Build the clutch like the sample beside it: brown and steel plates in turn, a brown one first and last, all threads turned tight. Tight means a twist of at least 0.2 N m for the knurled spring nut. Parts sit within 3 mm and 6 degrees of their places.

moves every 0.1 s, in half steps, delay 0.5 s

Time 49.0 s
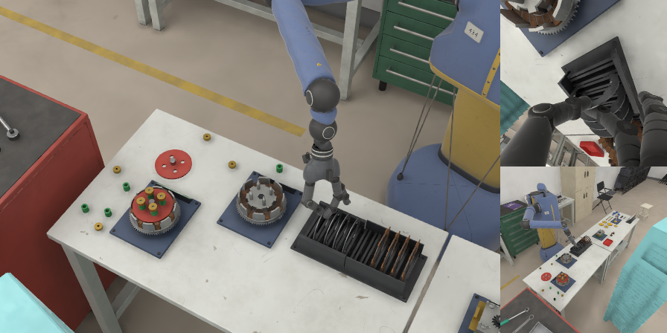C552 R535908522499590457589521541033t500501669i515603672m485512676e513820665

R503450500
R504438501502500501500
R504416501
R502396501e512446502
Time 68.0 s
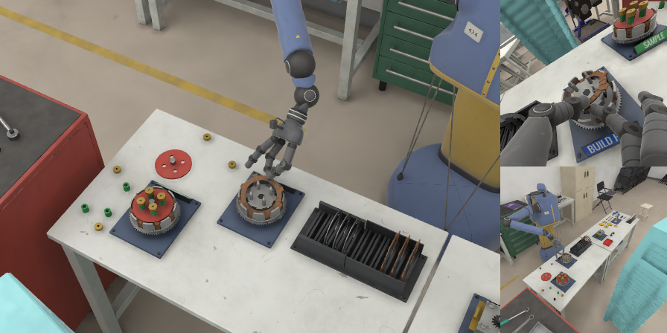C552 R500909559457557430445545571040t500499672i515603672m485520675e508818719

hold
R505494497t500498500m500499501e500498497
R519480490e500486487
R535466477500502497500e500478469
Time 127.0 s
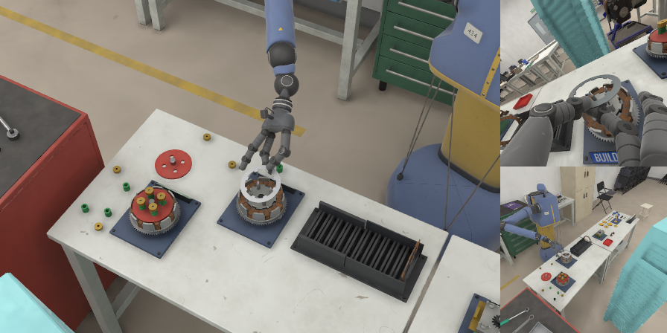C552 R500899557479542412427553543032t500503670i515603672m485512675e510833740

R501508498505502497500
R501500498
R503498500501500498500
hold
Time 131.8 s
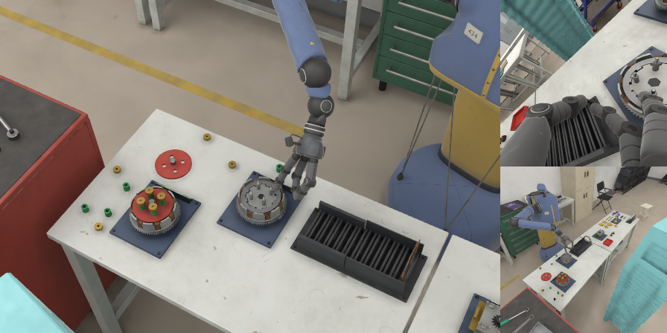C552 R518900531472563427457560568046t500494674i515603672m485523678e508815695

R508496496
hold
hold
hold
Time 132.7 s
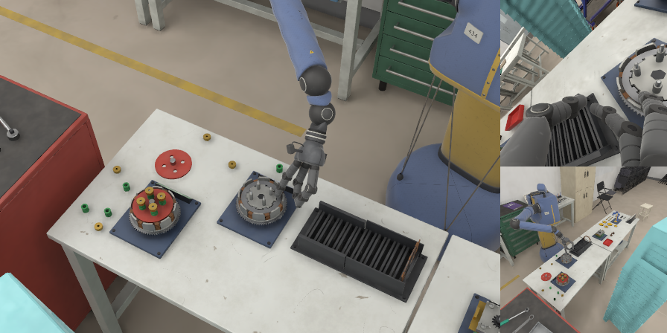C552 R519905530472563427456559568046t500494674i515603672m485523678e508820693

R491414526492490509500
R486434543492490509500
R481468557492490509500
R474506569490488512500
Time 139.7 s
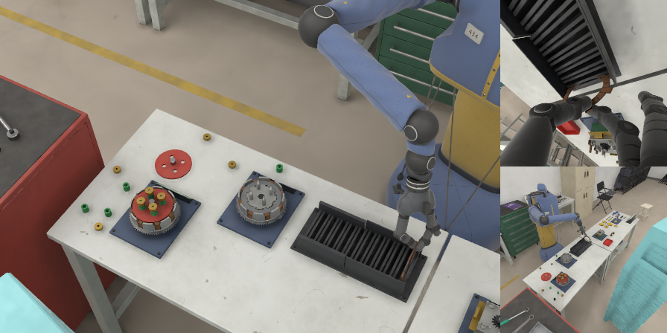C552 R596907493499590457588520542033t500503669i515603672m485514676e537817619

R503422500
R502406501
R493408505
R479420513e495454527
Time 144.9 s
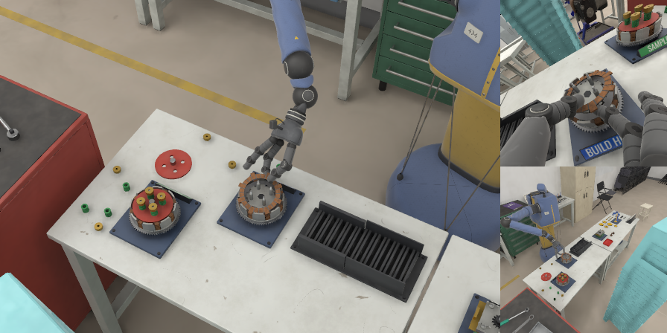C552 R499910558457554427441545567049t500492676i515603672m485526676e508818720

R518492525
R526488537
R526486540
R520488529m500499500e503518537
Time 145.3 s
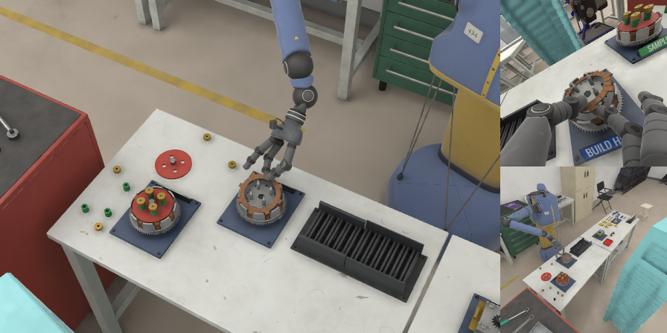C552 R499910558457554427441545567045t500495673i515603672m485524676e508818720

R511494512t500499500m500499501
Rt500498500m500499502
hold
hold
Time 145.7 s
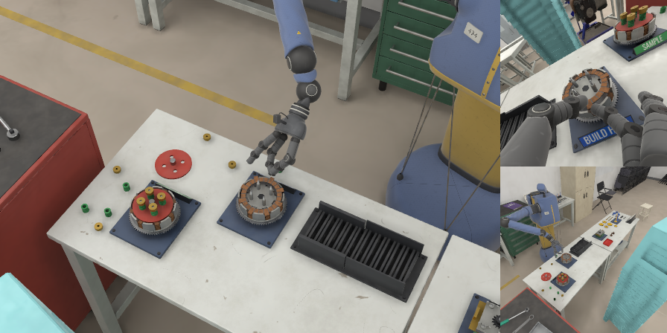C552 R503909564457554427441545567045t500496673i515603672m485524676e509818725

R504478501t500477503i500479506m500503500
R503460500i500475506
R503454500m500503500
R503460500i500486500
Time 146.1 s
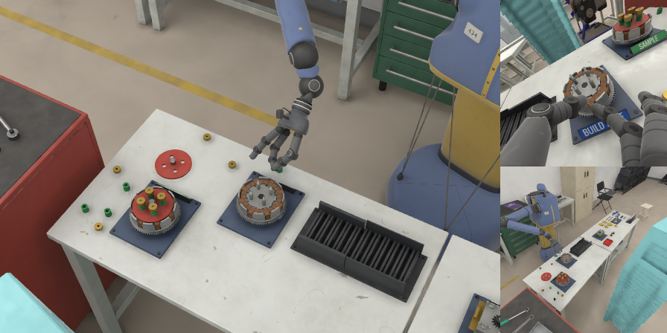C552 R504908566457554427441545567046t500495673i515603672m485523677e509820729

R503476500i500488500
Ri500488500
Ri500488500
Ri500488500
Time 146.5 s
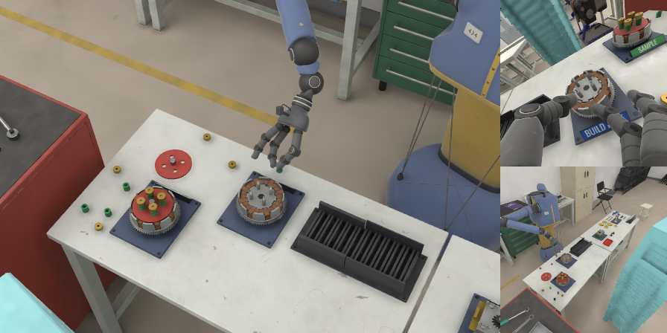C552 R504903566457553427441545567056t500475676i515582678m485525678e510819730

Ri500488500
Ri500488500
Ri500488500
Ri500488500
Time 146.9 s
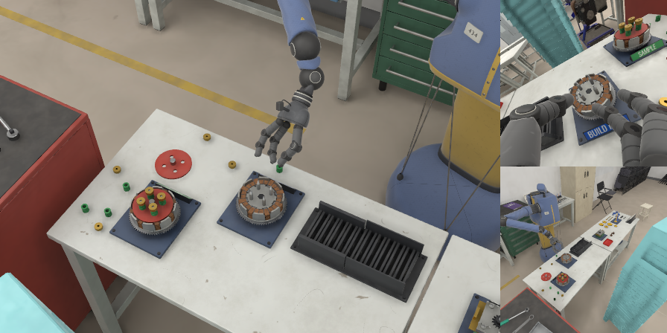C552 R504899566457554427441545567052t500472677i515567678m485526678e510816731

Ri500488500
R503494500i500488500
R503490500i500488500e501490498
R503484500i500488500e500484500
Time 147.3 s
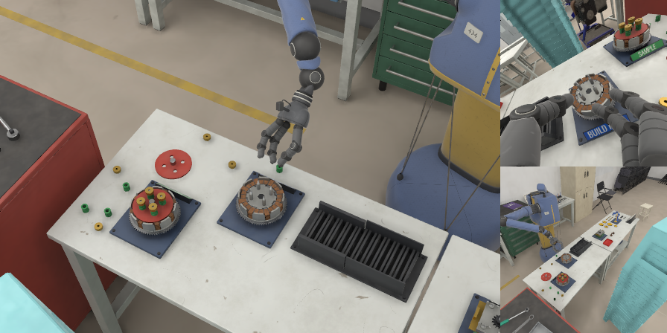C552 R504899566457554427441545567045t500472677i515553678m485526678e510816731

R504474498t500502500i500500499m500499500e499482502
R503468500t500506498i500500499m500496499e500476503
R504462501t500499500i500495500m500501500e502470504
R504454501t500502499i500495500m500499499e501468506
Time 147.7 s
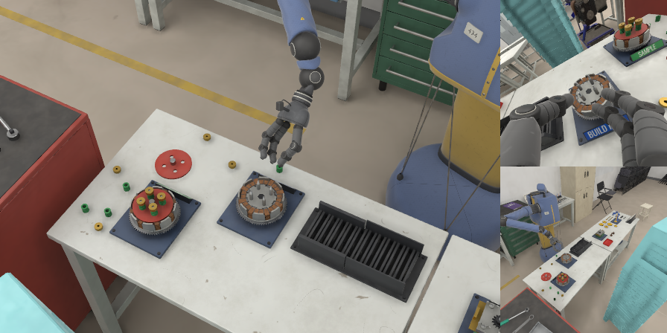C552 R504899566457554427441545567038t500472677i515538678m485526678e510816731

R503448500t500505499i500494499m500496499e501464506
R503452500t500508498i500495499m500494499e500464503
R503460500t500496501i500498501m500503501e500468503
R503462500e500472503
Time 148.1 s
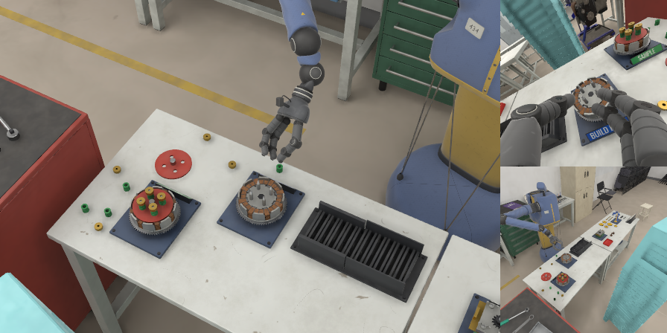C552 R504894566457554427441545567031t500475676i515533677m485524677e510811730

R503466500i500501501m500505501e499474502
R503460500e497468503
R503454500e500462503
R503460500e500468503
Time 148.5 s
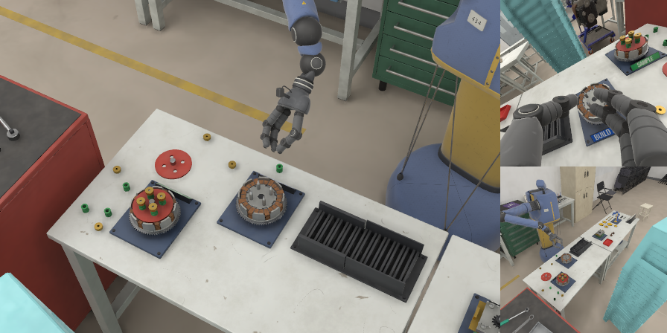C552 R504884566457554427441545567021t500480675i515526677m485521677e511802731

R503462500e500472503
R503464500e499472504
R504458501e499468504
R504454501e500462503
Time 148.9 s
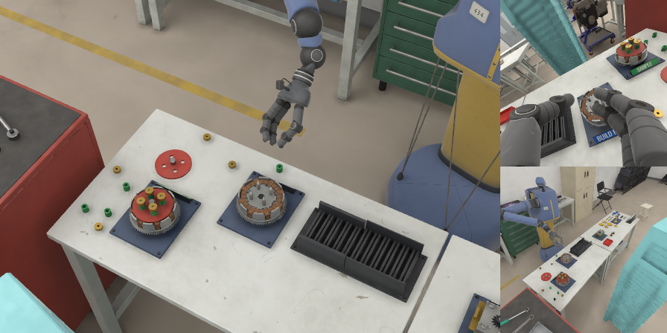C552 R504876566457554427441545567031t500472676i515526678m485526678e511795731

R504458498e499466502
R504458498e499466502
R503454500e499462504
R504450501e501460506
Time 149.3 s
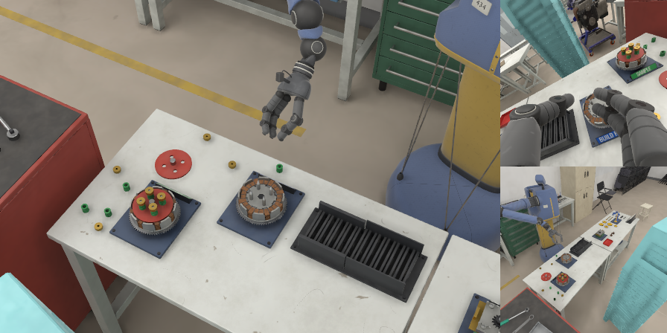C552 R504868566457554427441545567032t500472676i515526678m485526678e511787731

R504454501e500462503
R503458500e500464503
R503460500e500468503
R503464500e499472504
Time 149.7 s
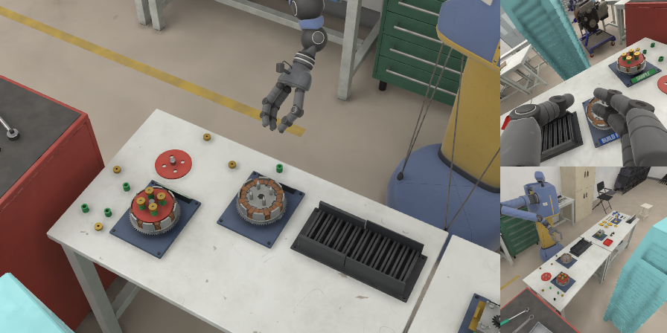C552 R504859566457554427441545567032t500472676i515526678m485526678e510778731

R503456500e499466504
R503452500e499460504
R506452499e500460503
R506456499e500464503
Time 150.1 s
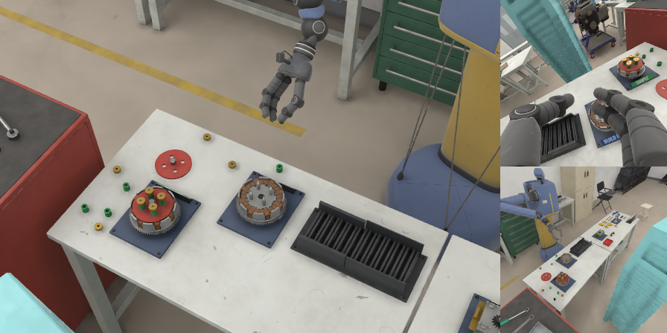C552 R504850566457554427441545567032t500472676i515526678m485526678e511768731

R503458500e499468504
R503456500e499464504
R503452500e499462504
R504450501e499460504
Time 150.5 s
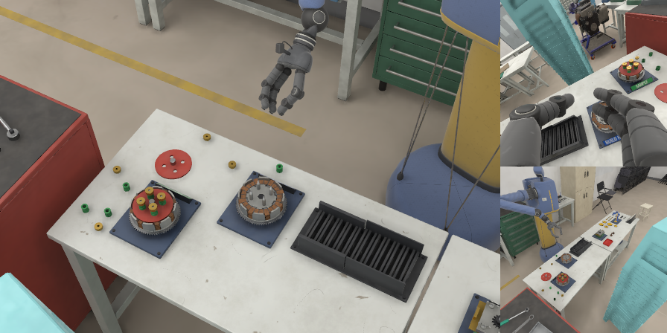C552 R504843566457554427441545567032t500472676i515526678m485526678e511760731

R504454501e499460504
R504462501e499464502
R504468498e499472502
R503478500e500482503
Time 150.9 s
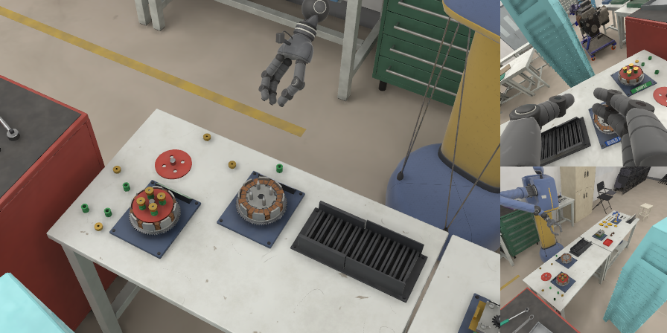C552 R504832566457554427441545567032t500472676i515526678m485526678e510751731

R503486500e499494504
hold
hold
hold
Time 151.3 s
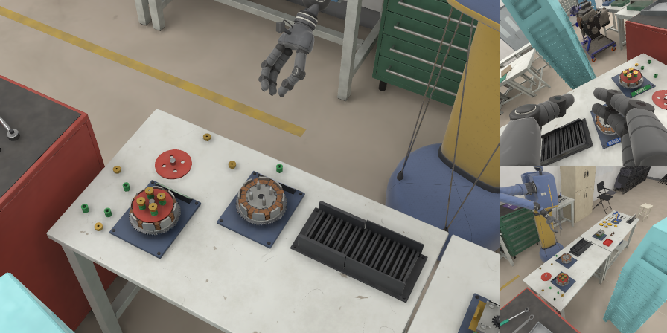C552 R504824566457554427441545567032t500472676i515526678m485526678e510741731

hold
hold
hold
B502497500
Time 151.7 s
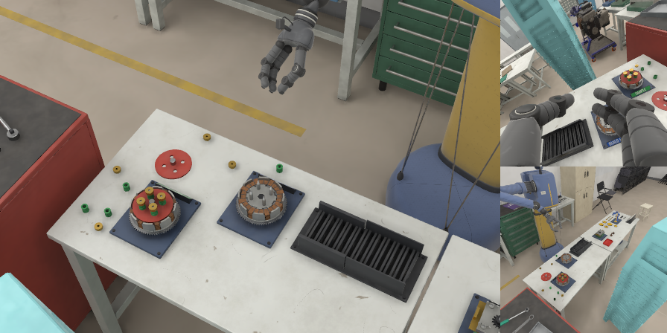C552 R504822566457554427441545567032t500472676i515526678m485526678e510738730

B506492501
B511487502
B515483502
B518478502
B521473503
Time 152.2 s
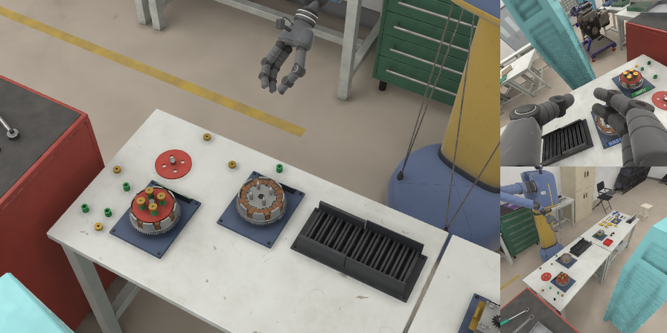C552 R504822566457554427441545567032t500472676i515526678m485526678e510738730

B525470504
B528466505
B531463505
B534459505
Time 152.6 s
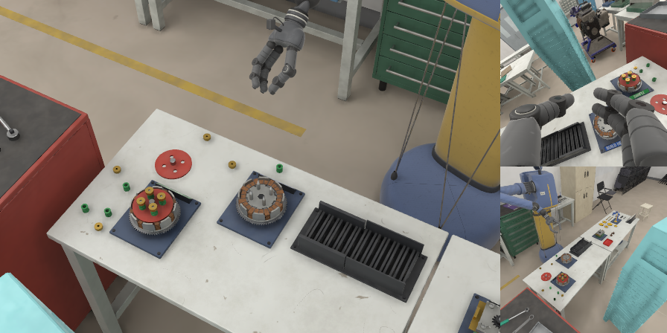C552 R496822566458554427441545567032t500472676i515526678m485526678e503738730

B535457505
B537455506
B538454506
B539453506
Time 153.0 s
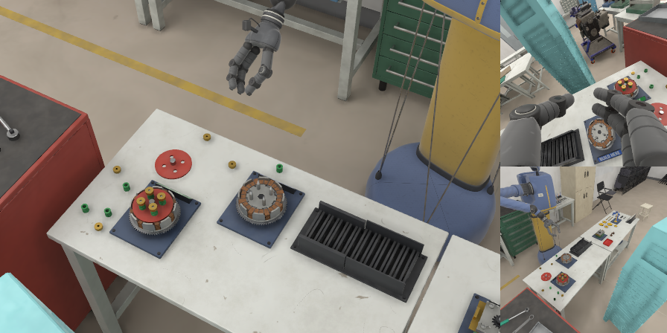C552 R480822565459554426440545566032t500472676i515526678m485526678e486738730

B539453506
B538453506
B538453506
B537455506
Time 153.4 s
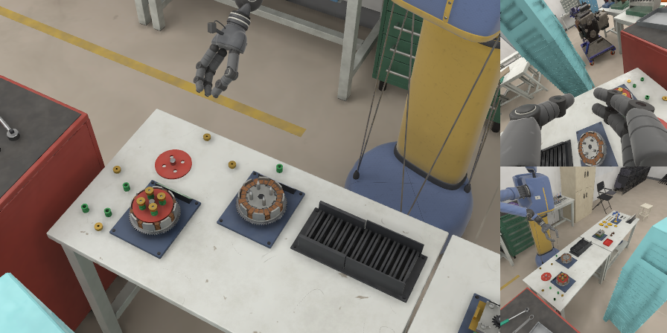C552 R457822564460554426439545565032t500472676i515526678m485526678e462738729

B536457505
B534459505
B531462505
B529465505
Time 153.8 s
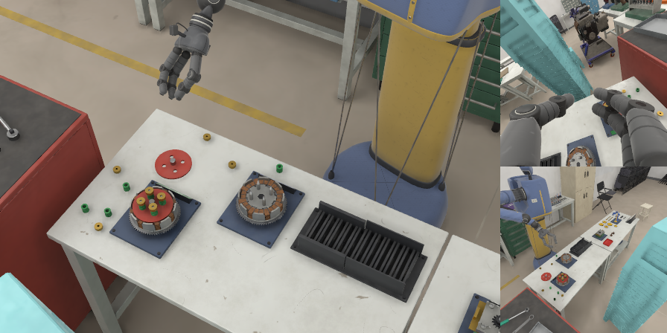C552 R433822562461554425438545564032t500472676i515526678m485526678e434738727

B526468504
R504496501 B522473503
B519477503
B516481503
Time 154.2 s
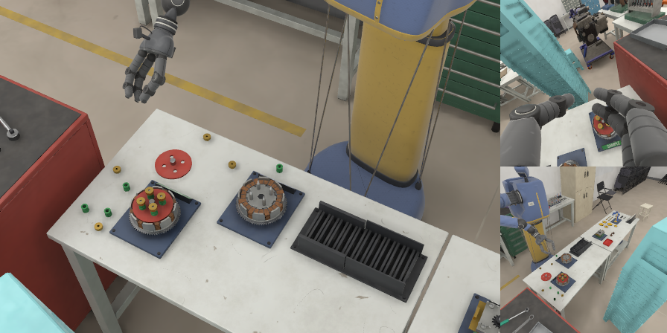C552 R411822561462554424437545563032t500472676i515526678m485526678e409738725

B512485502
B508490501
hold
hold
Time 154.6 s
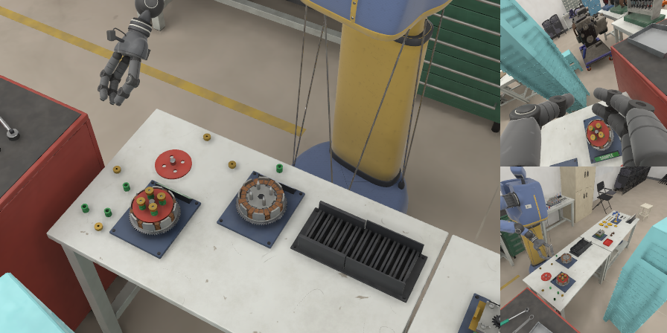C552 R397822559463554424436545562032t500472676i515526678m485526678e391738723

hold
hold
hold
R508522509
